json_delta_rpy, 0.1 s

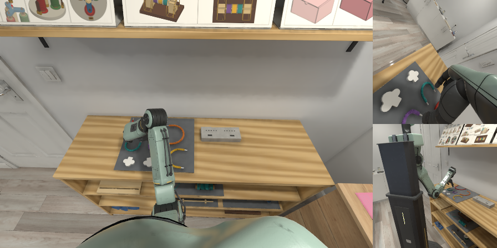R 599 -175 114, 23 -24 -94, 65 76 -3, 51, tips 20 9 149, 20 104 150, 8 53 90, -14 49 79. Base. Head -40 49. Camera 90 -50 788, 50 -41 -76, -64 -77 0

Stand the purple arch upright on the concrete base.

{"arm": {"position": {"x": -4.0, "y": -14.7, "z": -10.9}, "rotation": {"roll": -0.3, "pitch": -1.3, "yaw": 2.4}}}
